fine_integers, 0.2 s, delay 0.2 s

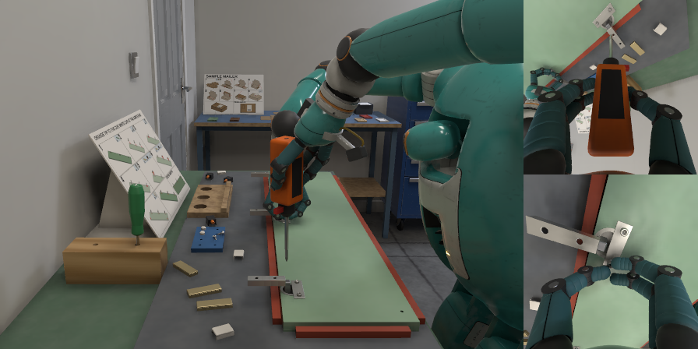R 413 -196 47, -3 1 -100, -93 -38 2, 0, tips 0 -9 129, 12 9 130, -12 6 129. L 440 142 251, 39 -36 -85, 67 74 -1, 35, tips 0 27 145, 12 -26 146, -12 -26 145. Base. Camera 498 859 461, -2 -96 -27, -100 2 1
41309,-19610,4704,26018,-17516,-448,0,0,-911,12913,1152,863,13049,-1151,577,12944,43960,14153,25082,9331,24334,-2781,3548,0,2653,14535,1151,-2620,14575,-1151,-2590,14536,0,0,0

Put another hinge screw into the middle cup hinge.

41216,-19574,4404,26015,-17513,-444,0,0,-750,12804,1152,569,12904,-1151,568,12950,43931,14166,25173,9330,24329,-2781,2048,0,-547,13135,1152,-14,13575,-1152,-84,13633,4,-7,0
